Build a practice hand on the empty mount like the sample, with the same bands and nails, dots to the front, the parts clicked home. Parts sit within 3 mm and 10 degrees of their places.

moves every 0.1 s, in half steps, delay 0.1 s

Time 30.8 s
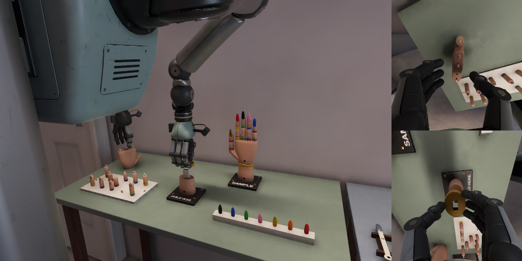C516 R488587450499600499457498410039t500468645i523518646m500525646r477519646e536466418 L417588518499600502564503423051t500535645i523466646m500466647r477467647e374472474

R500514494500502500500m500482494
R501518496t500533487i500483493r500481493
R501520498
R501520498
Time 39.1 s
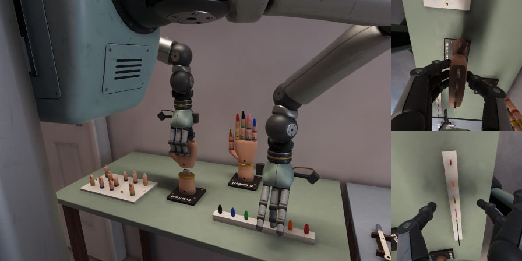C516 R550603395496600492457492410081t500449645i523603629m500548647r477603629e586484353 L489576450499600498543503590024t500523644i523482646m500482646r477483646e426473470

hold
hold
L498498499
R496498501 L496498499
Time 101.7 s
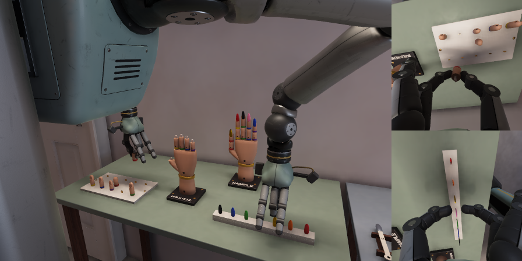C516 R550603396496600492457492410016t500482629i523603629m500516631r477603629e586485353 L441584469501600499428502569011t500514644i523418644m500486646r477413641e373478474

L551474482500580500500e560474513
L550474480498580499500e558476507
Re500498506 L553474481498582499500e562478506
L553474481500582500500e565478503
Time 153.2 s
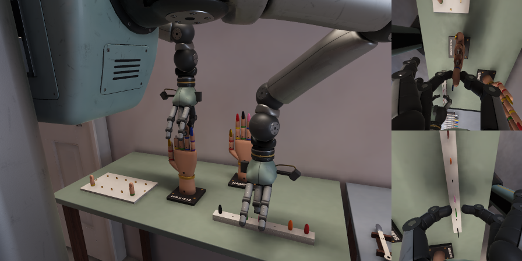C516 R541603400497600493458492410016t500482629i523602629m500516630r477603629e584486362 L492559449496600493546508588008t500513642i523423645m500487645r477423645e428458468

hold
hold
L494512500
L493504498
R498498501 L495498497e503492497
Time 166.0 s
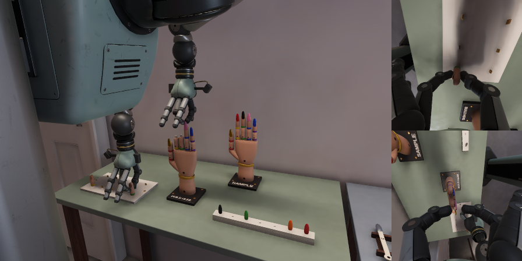C516 R489553448495599489458488410016t500482629i523602629m500516631r477603629e544452410 L438609450500600500543500590009t500513643i523403634m500487645r477404634e384492474

R513492486e512492490 L501484498t500477489i500507504m500538477r500507504
R530486475e527484478 L501470498t500483492i500507504m500530483r500507504
R553502458e549496466 L503452497t500486494i500507504m500526487r500507504
R571522443e564510455 L507438496i500507504r500507504
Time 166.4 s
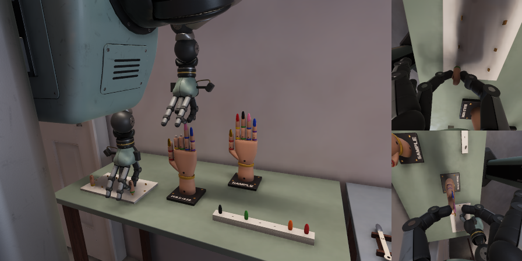C516 R492551445495599489458488410016t500482629i523603629m500516631r477602629e547450408 L438606450501600500543500590010t500514644i523412640m500487646r477412640e383490474

R578536437502500499500e567518450 L516422498i500507504r500507504
R579542439e563522449 L527412501t500484493i500507503r500505503
R575546442e558524449 L537410500t500482492m500528485
R573548442e554526448 L546412500t500479490m500533481r500501500
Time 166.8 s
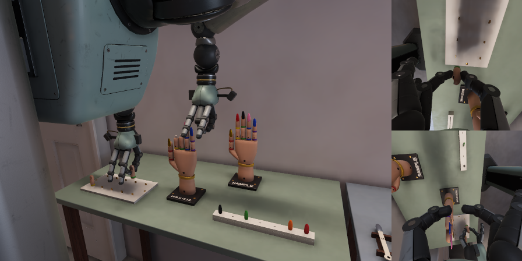C516 R508559433495599490458489410016t500482629i523603629m500516631r477602629e562453397 L442590450501600500543500590010t500515644i523420644m500487646r477420645e384480475

R571548443502500499500e551528444 L552416500t500475487m500537476r500500499
R571548443e548528441 L556422501498502501500t500472484m500541471
R571550443e547534437 L563426501t500473485m500541472r500502500
R571552443e547550431 L567428502t500478489i500503502m500534480r500505502e560442492
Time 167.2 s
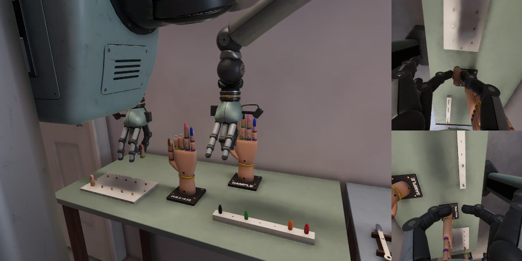C516 R524569421495599491458489410016t500482629i523603629m500516631r477602629e573459384 L453571450500600499543501590009t500514644i523423645m500487646r477421644e391468476

R569552443501500498500e545562423 L569434502499502502500t500484493m500527486e565434488
R571552443e538558419 L573436503t500485493i500501501m500526487r500501501e566442484
R570552445502500499500e531552417 L578440503r500499500e564456482
R568552446502500499500e523546419 L576446504i500498499r500498499e564450476
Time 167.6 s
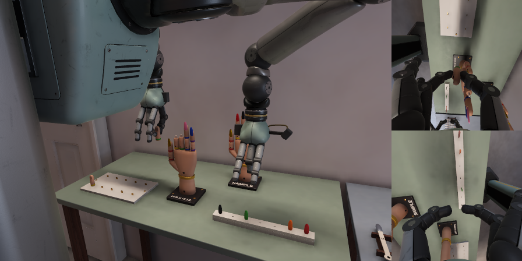C516 R540581409496600491458490410016t500482629i523603629m500516631r477602629e583471366 L469556451499600498544502590010t500514644i523425647m500487646r477425646e405455473

R568554446e517538425 L569458504499502498500e560458475
R568554446501500498500e511536426 L557472503e550480480
R568554446e508528431 L535494501
R562550448 L515512500
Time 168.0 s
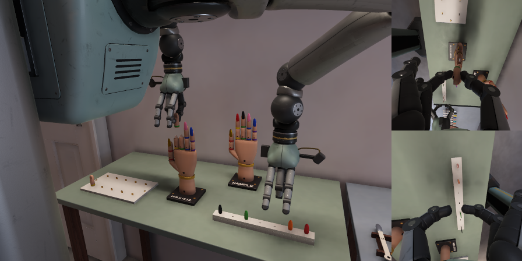C516 R558595395496600492458491410016t500482629i523603629m500516631r477602629e587481345 L485547451499600498545502589010t500514644i523423646m500487646r477423645e419447468

R550540457 L502512501
R535530470
R519514485502502499500 L496500499
hold
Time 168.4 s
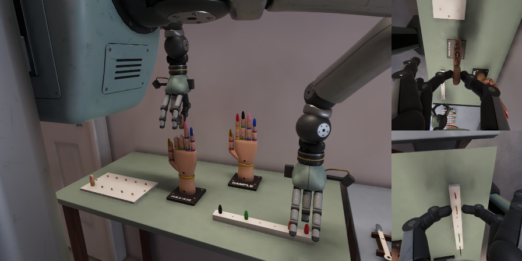C516 R568603387496600492458491410016t500482629i523603629m500516631r477602629e587483339 L487549451500600498545502589010t500514644i523423646m500487646r477423645e420448468

hold
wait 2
L498498499
R496498499 L496498499
R494496502
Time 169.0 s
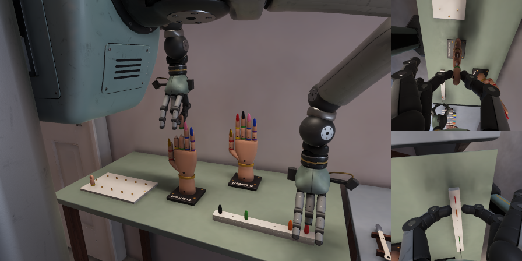C516 R569604387496600493457492410016t500482629i523603629m500516631r477602629e587483338 L487549451500600498545502589010t500514644i523423646m500487646r477423645e420448468

R494496502
L496498499
hold
hold
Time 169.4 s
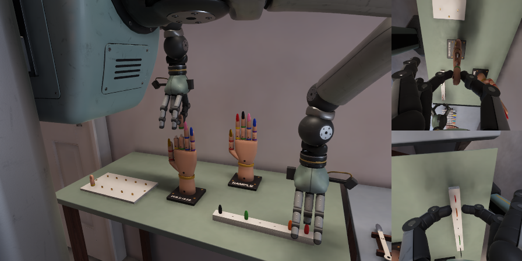C516 R568604387496600493457492410016t500482629i523603629m500516631r477602629e587483338 L486549451500600498545502589010t500514644i523423646m500487646r477423645e420448468

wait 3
L498504499498498501500
L496512499496498501500
L496522501496498501500
L496524501496498501500
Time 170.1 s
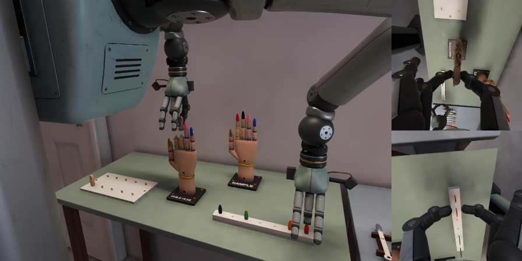C516 R568604387496600493457492410016t500482629i523603629m500516631r477602629e587483338 L486551451499600496544504590010t500514644i523423646m500487646r477423645e420449468

L496522499
L498516499
hold
hold
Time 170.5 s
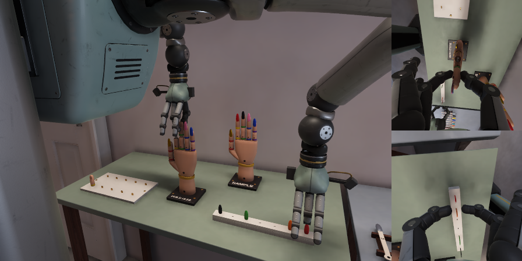C516 R568604387496600493457492410016t500482629i523603629m500516631r477602629e587483338 L486556452498600495544505590010t500514644i523423646m500487646r477423645e421453469

hold
L498504499
L498510499
L498514499
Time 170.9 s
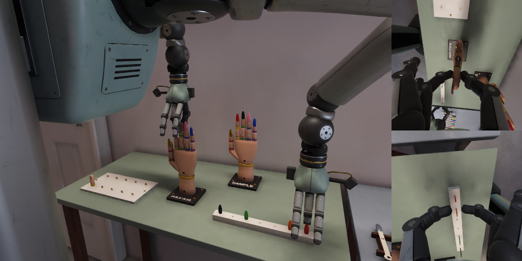C516 R568604387496600493457492410016t500482629i523603629m500516631r477602629e587483338 L486556452499600495544505590010t500514644i523423646m500487646r477423645e421453469

L496520499t500483493m500529485r500499500
L496524499t500480490i500499499m500534480
L498526499t500476487m500537477
L498526499t500473485m500541473
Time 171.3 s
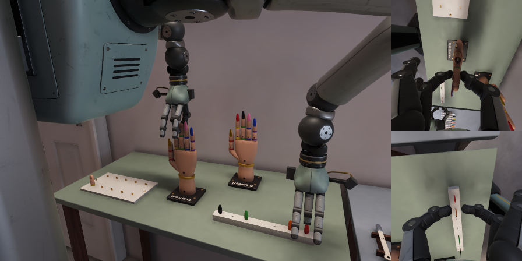C516 R568603387496600493457492410016t500482629i523603629m500516631r477602629e587483339 L486557452499600495544505590009t500513643i523423645m500487645r477422645e421454469

Lt500470482m500545468
Lt500468480m500548463
hold
L497522497
L497512497
L497504497
L497498497
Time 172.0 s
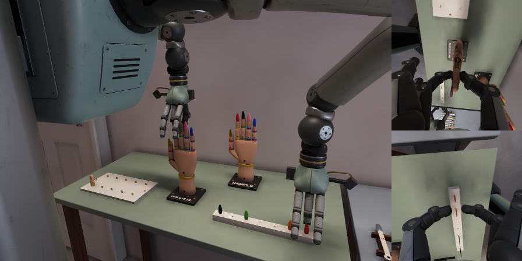C516 R568604387496600493457492410016t500482629i523603629m500516631r477602629e587483339 L486557452499600495544505590008t500512642i523422645m500487645r477422645e421455469

L497492497
hold
Lt500471482i500501501m500545468r500501500
Lt500468480m500548463
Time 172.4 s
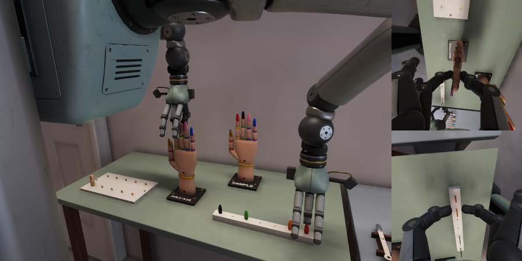C516 R568604387496600493457492410016t500482629i523603629m500516631r477602629e587483338 L486557452498600495544506590009t500513643i523422645m500487645r477422645e421454469

hold
Lt500475486m500539475
Lt500491496i500499500m500515494
Lt500499500m500501500
hold
Lt500498499
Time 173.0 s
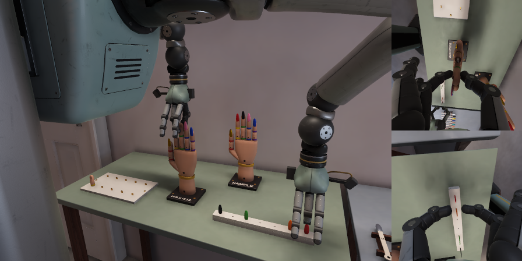C516 R568603387496600493457492410016t500482629i523603629m500516631r477602629e587483338 L486557452499600495544505590013t500515644i523422645m500485646r477423645e421454469

Li500501500
hold
L498494499t500498499m500501499
L494474500t500502499m500498499
L485452500t500503498m500497498
L458442505e456460500
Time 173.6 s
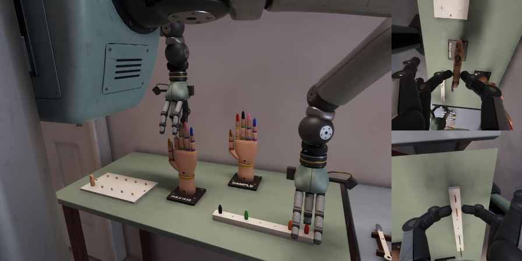C516 R568604387496600493457492410016t500482629i523603629m500516631r477602629e587483338 L486553452499600495544505590015t500516643i523423645m500484646r477423645e420453469

L428446511t500503500i500492496m500497500r500492497e430460503
L407474517t500504502i500486492m500497502r500487493
L396508521500500500500t500504502i500484491m500497502r500486492
L396532521502500499500i500485490r500487491
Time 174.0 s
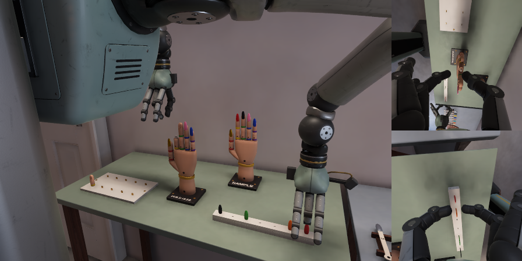C516 R568603387496600493457492410016t500482629i523603629m500516631r477602629e587483338 L470545455499600495544505590023t500520643i523413640m500480646r477414641e405445470

L399544518t500502501i500489492r500489492
L403552516t500502501i500492494r500492494e420528503
L407556515502500501500i500495496r500495496
L407558515r500496497
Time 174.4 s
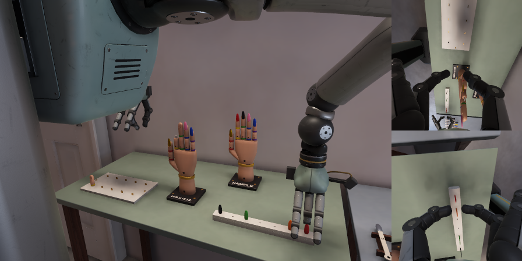C516 R568604387496600493457492410016t500482629i523603629m500516631r477602629e587483338 L446557460499600497544503590026t500523645i523398630m500479646r477401632e381453472

L409560515502500499500i500499499r500497498
L409562515r500497498
L411564514502500499500e418558481
L413566516e416560475
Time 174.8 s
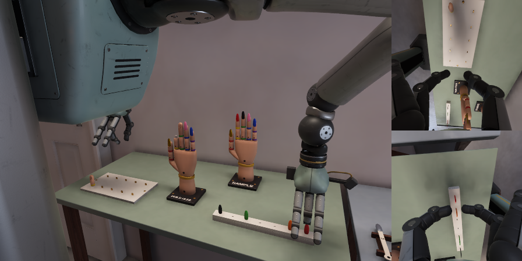C516 R568604387496600493457492410016t500482629i523603629m500516631r477602629e587483338 L427571464500600498544502590026t500523645i523398629m500479646r477397629e362463469

L413566516502498499500e418562467
L415568515504498499500e425556463
Re500502500 L415570515e431554459
L417568515e441542458
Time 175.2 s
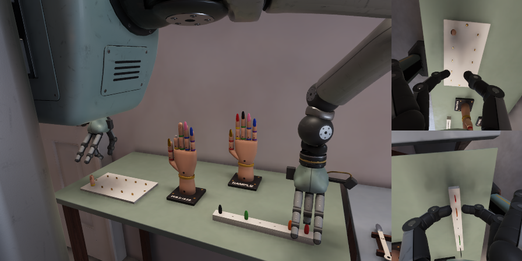C516 R568603387496600493457492410016t500482629i523603629m500516631r477602629e587483338 L410584468500600499543501590026t500523645i523398629m500479646r477397629e349473463

L420568512502500499500e454532463
L437556511e467528470
L455538508e477524477
L476518504
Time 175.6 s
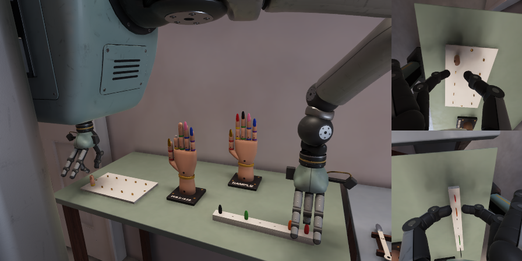C516 R568603387496600493457492410016t500482629i523603629m500516631r477602629e587483338 L395598471500600500543500590026t500523645i523398629m500479646r477397629e337481455

hold
hold
hold
hold
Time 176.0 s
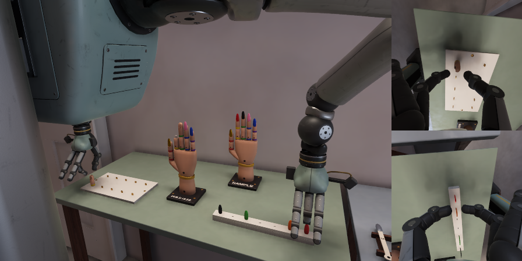C516 R568603387496600493457492410016t500482629i523603629m500516631r477602629e587483338 L393599472501600500543500590026t500523645i523398629m500479646r477397629e336483453

hold
L501498498
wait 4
L499500498
hold
hold
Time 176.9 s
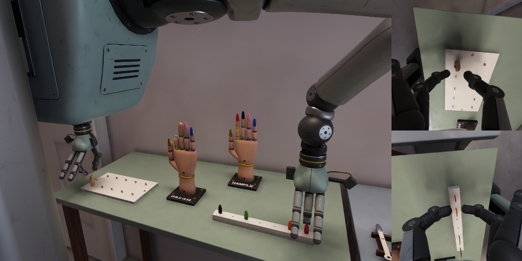C516 R568603387496600493457492410016t500482629i523603629m500516631r477602629e587483338 L393599471501600500543500590026t500523645i523398629m500479646r477397629e336483454

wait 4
L499508498
L499520498
L500534500
L499540498t500498500m500501500
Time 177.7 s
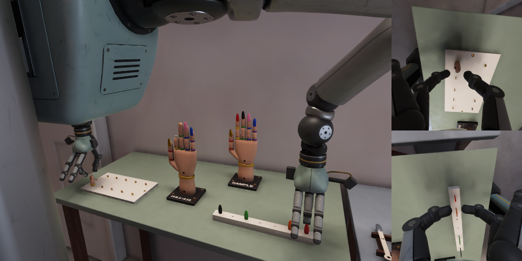C516 R568603387496600493457492410016t500482629i523603629m500516631r477602629e587483338 L393602472501600500543500590026t500523645i523398629m500479646r477397629e337484454

L499534498t500495500m500505500
L499526498
L499512498t500495500m500505500
L499502498t500495500m500505500
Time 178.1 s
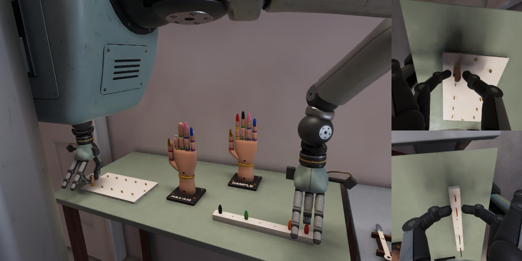C516 R568603387496600493457492410016t500482629i523603629m500516631r477602629e587483338 L394609472501600500543500590020t500520645i523398629m500482647r477397629e340487456

Lt500495500m500505500
Lt500498500m500502500
Lt500487494i500503502m500520490r500502502
Lt500474486i500506505m500539475r500505504
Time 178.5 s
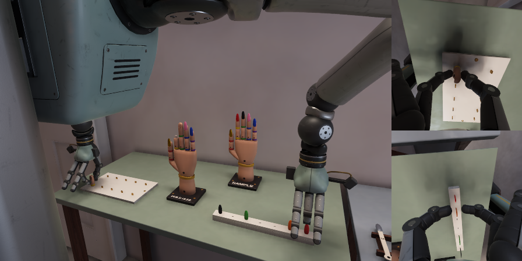C516 R568603387496600493457492410016t500482629i523603629m500516631r477602629e587483338 L394610471501600500543500590014t500516645i523398629m500485647r477397629e340487456

Lt500465477i500506505m500548460r500508506
Li500506505m500547462r500506505
Li500506505m500547462r500506505
Lt500468479i500507505r500507505
